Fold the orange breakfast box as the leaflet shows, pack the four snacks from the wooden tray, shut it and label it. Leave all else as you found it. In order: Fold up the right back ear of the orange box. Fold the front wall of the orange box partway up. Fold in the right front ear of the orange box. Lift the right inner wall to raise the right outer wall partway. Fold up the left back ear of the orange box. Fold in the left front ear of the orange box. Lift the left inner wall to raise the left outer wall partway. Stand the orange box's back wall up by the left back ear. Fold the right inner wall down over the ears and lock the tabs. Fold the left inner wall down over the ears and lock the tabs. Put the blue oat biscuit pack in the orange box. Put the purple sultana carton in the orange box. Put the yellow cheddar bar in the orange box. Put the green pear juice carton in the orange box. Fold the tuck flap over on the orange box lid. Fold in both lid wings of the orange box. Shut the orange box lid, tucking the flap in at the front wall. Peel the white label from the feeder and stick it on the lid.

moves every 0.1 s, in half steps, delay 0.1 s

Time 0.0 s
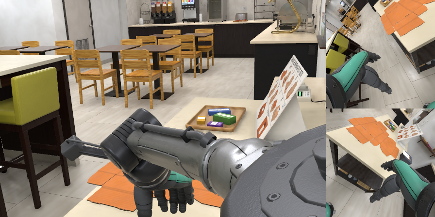C516 R491586376501600500531499595096t515488623i521606624m504606625r487607622l472604602e514523274 L388591424499600499469499405096t515512623i521394624m504394625r488393622l472396602e303575386

hold
B500501499
B501504497
B503508493
B505512489
B507517485
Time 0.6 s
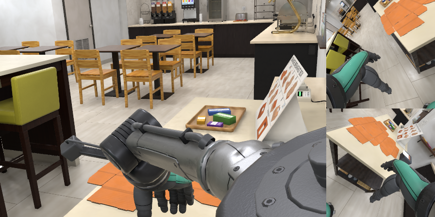C516 R490586376501600501532499595096t515488623i521606624m504606625r487607622l472604602e511523274 L388590424499600499467499405096t515512623i521394624m504394625r488393622l472396602e302575389

B509521481
B511525477
B512529474
B513533471
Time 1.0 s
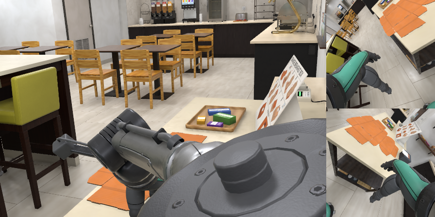C516 R487586377501600500538499593096t515488623i521606624m504606625r487607622l472604602e501523274 L388591431499600499462499407096t515512623i521394624m504394625r488393622l472396602e300575402

B515536467
B517540464
B519544461
B520547458
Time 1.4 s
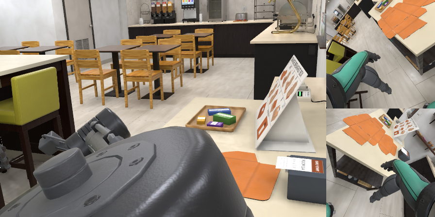C516 R482586379501600500546499589096t515488623i521606624m504606625r487607622l472604602e485523275 L388591442499600499454499411096t515512623i521394624m504394625r488393622l472396602e297575422

B522550454
B524553451
B525556449
B526558447
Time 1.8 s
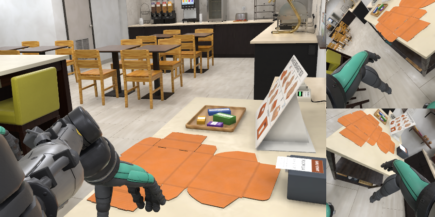C516 R475586382501600500557499582096t515488623i521606624m504606625r487607622l472604602e464523278 L390590456499600499443499418096t515512623i521394624m504394625r488393622l472396602e298575449

B527561444
B529563442
B530566440
B531567438
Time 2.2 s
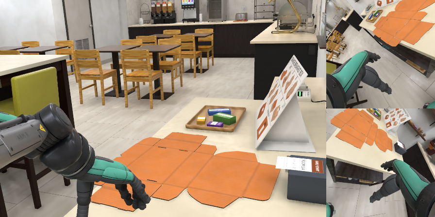C516 R467586387501600500569499572096t515488623i521606624m504606625r487607622l472604602e440523287 L395591474499600500431499428096t515512623i521394624m504394625r488393622l472396602e303575482

B531569436
B532570435
B533572435
B533573434
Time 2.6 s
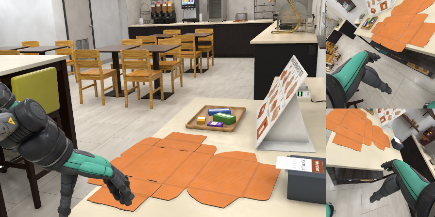C516 R459586394501600500581499559096t515488623i521606624m504606625r487607622l472604602e414523300 L403591492499600500419499442096t515512623i521394624m504394625r488393622l472396602e315575517

B534574433
B534575431
B535575431
B534575431
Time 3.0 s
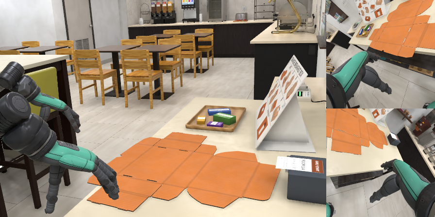C516 R452586403501600500591499542096t515488623i521606624m504606625r487607622l472604602e390523319 L416591510499600500409499458096t515512623i521394624m504394625r488393622l472396602e333575551

B535574432
B534574432
B534573432
B533573433
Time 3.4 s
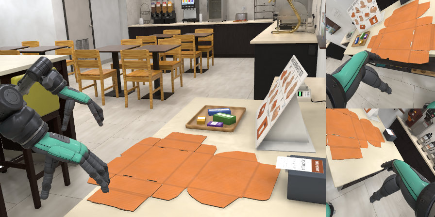C516 R447586413501600500597499524096t515488623i521606624m504606625r487607622l472604602e371523343 L432591525499600500403499476096t515512623i521394624m504394625r488393622l472396602e359575581

B533572434
B532571435
B532569436
B531568438
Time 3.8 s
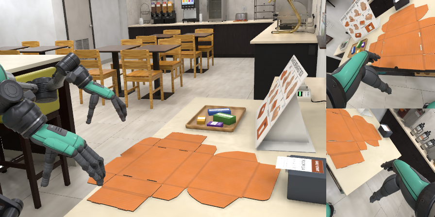C516 R444586424501600499600499506096t515488623i521606624m504606625r487607622l472604602e356523368 L450591537499600500400499494096t515512623i521394624m504394625r488393622l472396602e388575605

B530566440
B528564442
B527561444
B526559446
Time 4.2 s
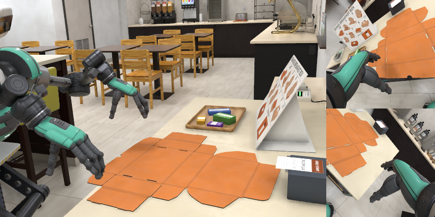C516 R443586434501600499599499489096t515488623i521606624m504606625r487607622l472604602e347523393 L468591544499600500401499511096t515512623i521394624m504394625r488393622l472396602e417575621

B525556449
B524553452
B522550455
B521547457
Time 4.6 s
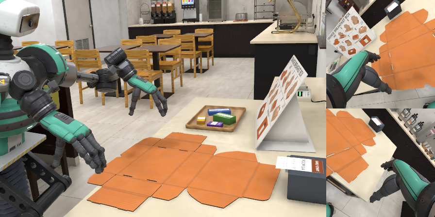C516 R444586442501600499597499475096t515488623i521606624m504606625r487607622l472604602e343523415 L484591548499600500403499525096t515512623i521394624m504394625r488393622l472396602e444575631

B519544460
B517541463
B515537467
B514533470
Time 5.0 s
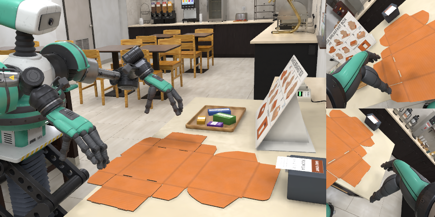C516 R445586449500600499594499465096t515488623i521606624m504606625r487607622l472604602e342523432 L497591549499600501406499535096t515512623i521394624m504394625r488393622l472396602e465575636

B512529474
B510525477
B508521481
B507517484
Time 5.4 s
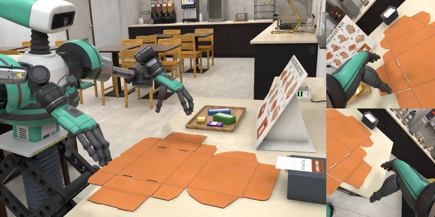C516 R446586453500600499591499458096t515488623i521606624m504606625r487607622l472604602e342523442 L505591549499600501409499542096t515512623i521394624m504394625r488393622l472396602e478575638

B505513488
B504509492
hold
hold
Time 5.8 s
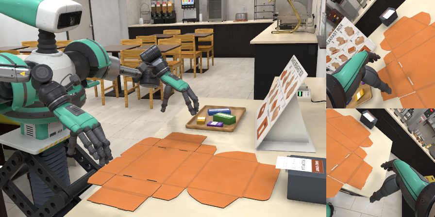C516 R447586454500600499590499455096t515488623i521606624m504606625r487607622l472604602e342523446 L508591549499600501411499545096t515512623i521394624m504394625r488393622l472396602e483575639

hold
hold
hold
hold
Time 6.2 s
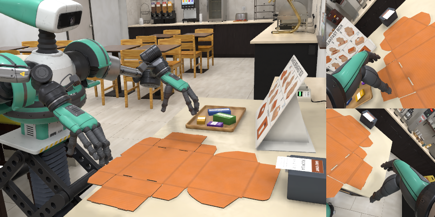C516 R447586454500600499590499455096t515488623i521606624m504606625r487607622l472604602e342523446 L508591549499600501411499545096t515512623i521394624m504394625r488393622l472396602e483575639

R500498500 L500498500
R498488500e497506493 L498486500e497498495
R498472500e496508487 L498470500e491488494
R498454502498500498500e494502485 L498454502e487474494
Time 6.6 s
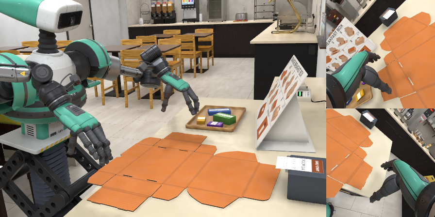C516 R447585454500600499590499455096t515488623i521606624m504606625r487607622l472604602e342524445 L508589549499600501411499545096t515512623i521394624m504394625r488393622l472396602e483574638

R498446502e496496485 L498446502500500498500e487466492
R498438502e498494488 L500438502e490462488
R500446500e502492488 L500446500e489462490
R500452498e502488490 L502452500e489462494
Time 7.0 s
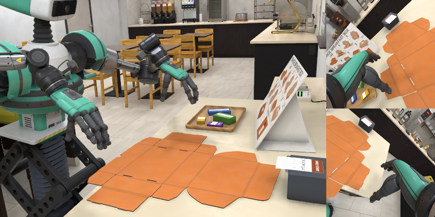C516 R446573454501600498590498455096t515488623i521606624m504606625r487607622l472604602e341522443 L508577549500600500411500545096t515512623i521394624m504394625r488393622l472396602e481567636

R500458500e503482492 L500458500e489462496
R500456500e501470496 L500456500e490460496
R500456500e500456500 L500458500e490462496
R500458498e500446502 L500458500e491464494
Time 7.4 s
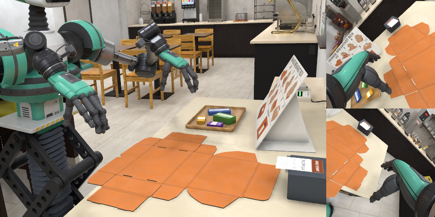C516 R446564454501600499590498456096t515488623i521606624m504606625r487607622l472604602e342517442 L508568549500600501411500545096t515512623i521394624m504394625r488393622l472396602e479559635

R500460500e499440504 L502460500e491466494
R500464500502500500500e501440504 L502464500500500502500e489470494
R500472500e502442502 L500472500e487472496
Re502462500 L500486500e489488496
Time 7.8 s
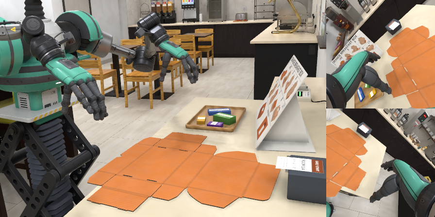C516 R447556454501600499590499456096t515488623i521606624m504606625r487607622l472604602e341505443 L508561549499600500411499545096t515512623i521394624m504394625r488393622l472396602e476553634

R500498500e502486500
R500502500e502504500
Re502504500
hold
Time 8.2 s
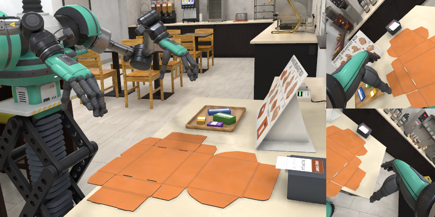C516 R447555454501600499590499456096t515488623i521606624m504606625r487607622l472604602e341503443 L508560549499600501411499545096t515512623i521394624m504394625r488393622l472396602e475553634

hold
hold
Li499500500m500513500r500505501
Li497500500m500539491r500528499l501515506
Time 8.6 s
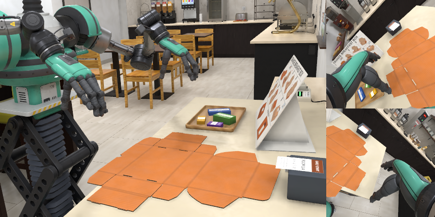C516 R447555454501600499590499456096t515488623i521606624m504606625r487607622l472604602e341503442 L508560549499600500411499545096t515512623i521394624m504394625r488393622l472396602e475553634

Li495500500m501556468r501560477l505546502
Li495500500m502544454r502557452l507562477
R500498500 Lm502521462r505531449l506545454
Lm501505481l504516459
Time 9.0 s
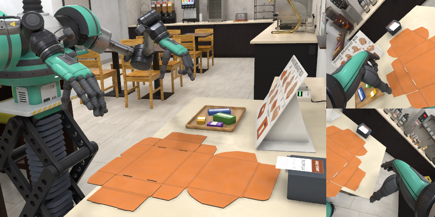C516 R447555454501600499590499456096t515488623i521606624m504606625r487607622l472604602e341503443 L508560549499600500411499545072t515512623i516395624m505455586r490459586l477456592e475553634

Ll501501482
Lm500500498
Lr500500499l501500498
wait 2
Ll500500499
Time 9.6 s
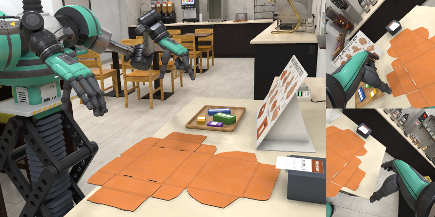C516 R447555454501600499590499456096t515488623i521606624m504606625r487607622l472604602e341503443 L508560549499600500411499545072t515512623i515395624m506456574r490460566l479462561e475553634

Ri499500500m500496500
Ri497500500m500476497r500484501l500495502 Ll500499499
Ri496500500m501450480r500456492l502471507
Ri495500500m502446456r502439465l506443491
Rm502468458r503454448l507443463
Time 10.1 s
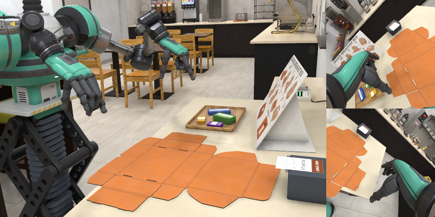C516 R447555454501600499590499456077t515488623i517605624m505554603r488559610l474570608e341503443 L508560549499600500411499545072t515512623i515395624m506456574r490460566l479461560e475553634

Rm501489475r502481459l504470455
Rl500494469
R500500500500500502500m500499495l500500491
Rr500501496l501500496
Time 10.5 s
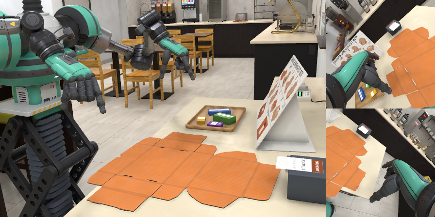C516 R447555454500600499590499456072t515488623i515605624m506544577r490540569l478539562e342502443 L508560549499600500411499545072t515512623i515395624m506456574r490460566l479461560e475553634

hold
Rr500500498
Rl500500499
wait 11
R499500496500500498500
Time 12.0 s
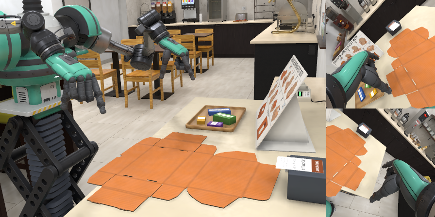C516 R447555454500600499590500456072t515488623i515605624m506544574r490540566l479539560e342502443 L508560549499600500411499545072t515512623i515395624m506456574r490460566l479461560e475553634

R500502490
R501506484503500496500e492518501
R502510478505500497500
R502516476505500497500
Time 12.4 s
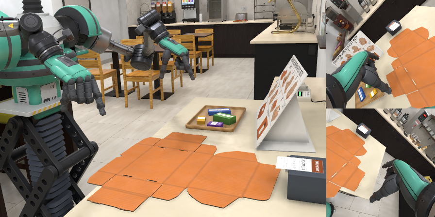C516 R447557451502600501590499456072t515488623i515605624m506544574r490540566l479539560e340506442 L508560549499600501411499545072t515512623i515395624m506456574r490460566l479461560e476553634

R504518474505498497500e492536497
R508524477505494495500e494542497
R515528482505492495500e501548494
R520534491505488495500e509546493
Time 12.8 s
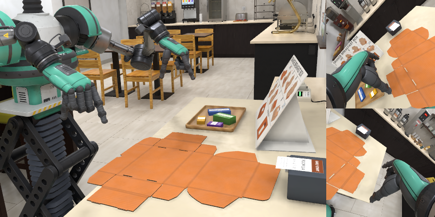C516 R448561447505600505591497458072t515488623i515605624m506544574r490540566l479539560e339514442 L508560549499600500411499545072t515512623i515395624m506456574r490460566l479461560e475553634

R527534498505486495500e513544494 Le502500498
R532536505503484494500e519546493
R538532513501480494500e530538491
R537540518498478498500e532536491 L500500500
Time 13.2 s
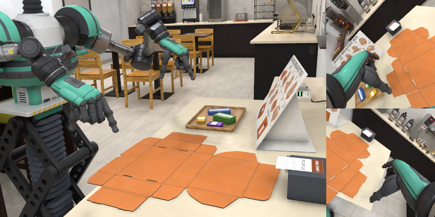C516 R454568447507599508595496469072t515488623i515605624m506544574r490540566l479539560e343523440 L508560549499600500411499545072t515512623i515395624m506456574r490460566l479461560e475553634

R541532521496478497500e538526490
R538530525494478497500e540522493
R536526524492478497500e540510493
R533524524492480499500e534508493
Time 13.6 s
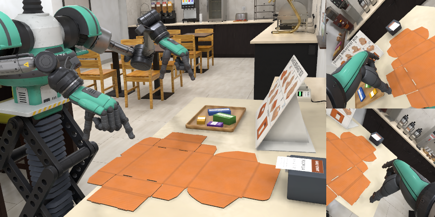C516 R462575451508600506598493484072t515488623i515605624m506544574r490540566l479539560e351527439 L508560549499600500411499545072t515512623i515395624m506456574r490460566l479461560e475553634

R527518519492482499500e529506495
R520514515494486501500e525502496
R514510511494490501500e517500497
R509504506496494499500e512498498
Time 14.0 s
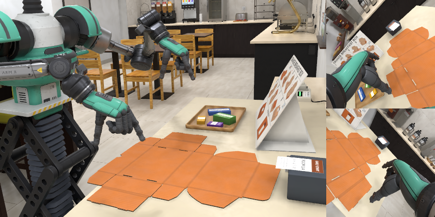C516 R467578454507600502600493494072t515488623i515605624m506544574r490540566l479539560e357528438 L508560549499600500411499545072t515512623i515395624m506456574r490460566l479461560e475553634

R504502503
hold
hold
hold
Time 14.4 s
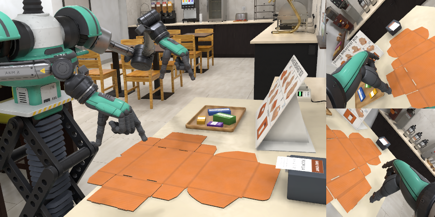C516 R467578455508600501600492496072t515488623i515605624m506544574r490540566l479539560e357528438 L508560549499600500411499545072t515512623i515395624m506456574r490460566l479461560e476553634

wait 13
R502502500500498500500i500498501 L500502500i500502501
R508508501500494500500t500506502i500488502 L508514499498508500500t500494502i500512502
R516518501500490498500t500511501i500483499 L517530497498518498500t500489501i500517499
R522524502500488498500t500511501i500487497 L525540496496524497500t500489501i500513497
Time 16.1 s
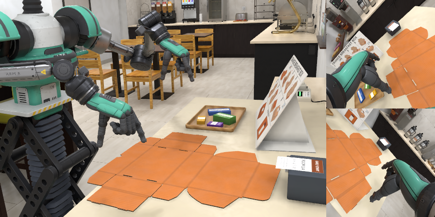C516 R469580455508600501600492499060t515494625i515593625m506544574r490540566l479539560e359529438 L510563549500600500413500550059t515506625i515407625m506456574r490460566l479461560e474554636

R524526502500486498500t500510499i500490489 L525544494496526497500t500490499i500510489
R526526502500486498500t500509495i501489484 L527546494496528497500t500491495i501511484
R526528500501486496500t500511488i501490487 L527546494495528495500t500489489i501510487
R526530500501484496500t501512484i501497494 L527546496495528495500t500488484i500503494
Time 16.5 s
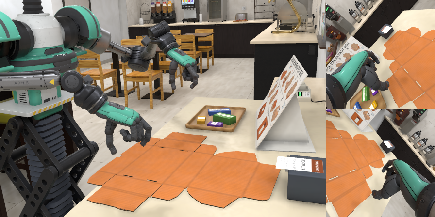C516 R474585455509600503599491509037t516508619i516577609m506544574r490540566l479539560e363532438 L515572547501600497424503565037t516492620i516423609m506456574r490460566l479461560e471555640

R526530500500484498500t500510487i500499499 L527548496495528495500t500490487i500501499
R526528502500484498500t499505498i501495498m500500499r500500499l500500499 L527548494496530497500t500495498i501506498m500500499r500500499l500500499
R526526500499486496500t499499499i500499500m500500499r500501500l501500500 L527548494494530497500t500501499i500501500m500500499r500499500l500501500
R526528500499486496500t501501498m501500500 L527548494494528497500t500500499i500501500l500501500
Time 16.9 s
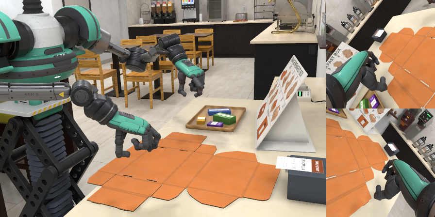C516 R480591455511599504597489520027t515517609i517574607m506544574r490540566l479539559e369536438 L520581546502600494439506579026t516483610i517427607m506456574r490460566l479461559e469557642

R526528502501484496500t501501497m500500501 L527548494495528495500t500494497i500504499m500500498r500500498l500500498
R526528502500484498500i500501500 L527548494497528495500t500498498i500498500m500500501r500501500l500499500
R526528500500484498500 L527548494496528497500
R526528500500486498500 L527546494494528497500r500500501
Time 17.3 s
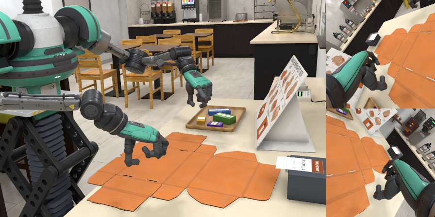C516 R485597455512599505595487530027t516518606i516576608m506544575r490541566l479539560e375540440 L526591545503599490456510589025t516481607i516425607m506457574r490460566l478461559e469559640

R526528500501486496500 L527546494494528497500i500499500
R524526502501486496500 L527546494497528495500
R524526502501486496500 L525546494497528495500
R522526500498486498500 L525542494497526495500
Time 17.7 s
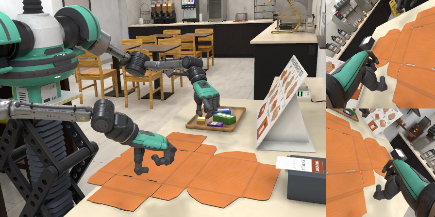C516 R490603455513599507591485539027t516518606i516576608m506544575r490541566l479539560e381544442 L531601543503599487475514596026t516481607i516424607m506456575r490460566l478461560e470561635

R520522499498488498500 L521538495496524497500
R512514500500492498500 L514522498
hold
hold
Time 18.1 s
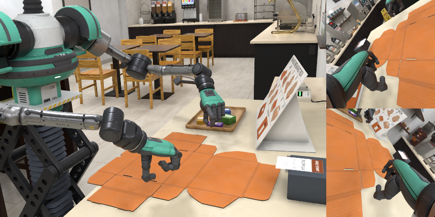C516 R493606455514599507588484545027t516518606i516576608m506544575r490541566l479539560e385547444 L535606543502599485485516598026t516482607i516424607m506456575r490460566l478461560e471562630

L498498500
hold
hold
R500522498 L500522500
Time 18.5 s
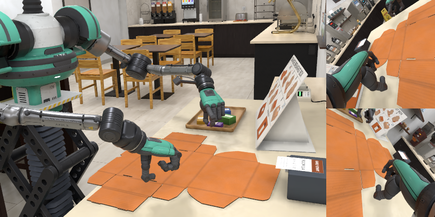C516 R493606455514599507588484545027t516518606i516576608m506544575r490541566l479539560e385547444 L534606543502599485485516598026t516482607i516424607m506456575r490460566l478461560e471562630

R499544496e507512507 L500544500
R497560495 L498564498
R499560494500502500500 L499562496
R499554496 L498554498
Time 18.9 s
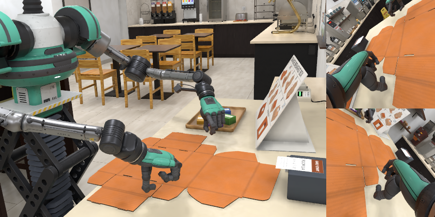C516 R493616454514599507588484544027t516518606i516576608m506544575r490541566l479539560e386550447 L534616542502599485485516598026t516482607i516424607m506456575r490460566l478461560e469565627

R498542498 L498542500
R498528498 L498530500
R500518500 L498520500
R500508500
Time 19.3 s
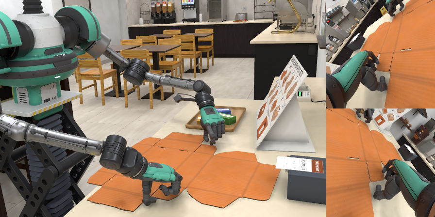C516 R493622454514599507589484544027t517518606i516576608m506544575r490541566l479539560e388553449 L534623542502599484485516598026t516482607i516424607m506456575r490460566l478461560e468567625

hold
L502500498
hold
hold
Rt499499501
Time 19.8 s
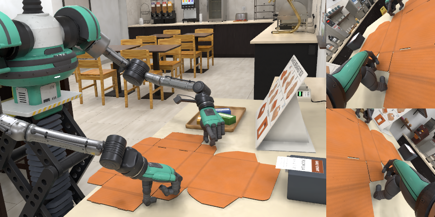C516 R493622454514599507589485544027t516518606i516576608m506544575r490541566l479539560e388553449 L534623542502599485485516598026t516482606i516424607m506456575r490460566l478461560e468567625

Lt501501500
L500504500
L500506500
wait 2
R505500497500494500500 L503492496t500501500
R511494498500488500500 L502478490502502500500
R512490500500474498500 L485466479506508499500
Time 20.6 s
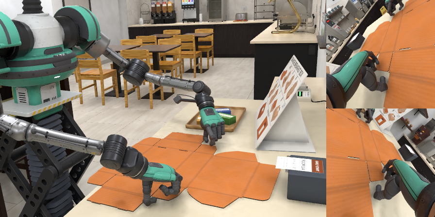C516 R493622454513599507587485547027t516518607i516576608m506544575r490541566l479539560e389553449 L534622542502599485485515598027t516482606i516424607m506456575r490460566l478461560e469567625

R507488507500462498500 L458466471512512500500
R501494508500460498500 L426470459516518501500
R501502508500468500500 L403476449520522499500
R499508504500482500500 L390482443524526500500
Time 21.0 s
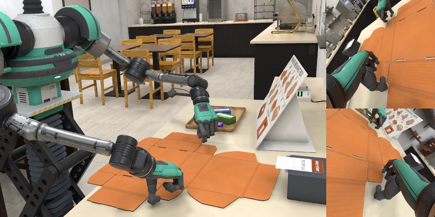C516 R494621455512599510573484567028t516517607i516576608m506544575r490541566l479539560e397554453 L522616534502600495497505600027t516482606i516424607m506456575r490460566l478461560e470566625

R500510502 L390486443526526500500e511494469
L401494449524524502500e510496463
R500504500t501501500 L416506457518520501500e504502462
L446528473512514502500e497510471
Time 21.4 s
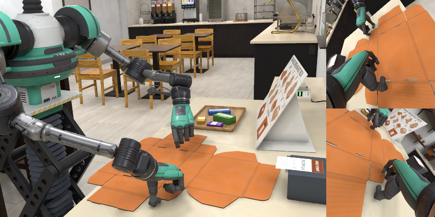C516 R494622455512599511571484569027t516518607i516576608m506544575r490541566l479539560e398554454 L502615525502599511513489598027t516482606i516424607m506456575r490460566l478461560e471565619

Rt501500500 L472542485
L492544497502502500500
L498538500
R500504502 L500530500
